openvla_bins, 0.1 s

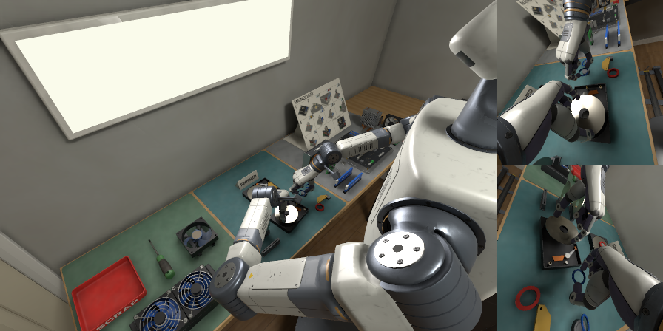R 231 123 1046, 4 75 66, -98 15 -12, 16, tips 17 25 107, 17 67 108, 6 45 63, -10 43 56, -22 42 51. L 151 185 962, 28 76 58, -29 64 -71, 49, tips 15 -4 125, 15 -90 125, 6 -45 63, -10 -43 56, -22 -42 51. Base. Camera 837, -4 -75 -66

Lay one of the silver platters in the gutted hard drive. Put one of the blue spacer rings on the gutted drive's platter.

128 128 128 128 128 128 3 128 128 128 128 128 128 128 128 128 128 128 128 128 128 128 128 129 129 127 127 129 89 128 128 128 128 128 128 128 128 128 128 128 128 128 128 128 128 128 128
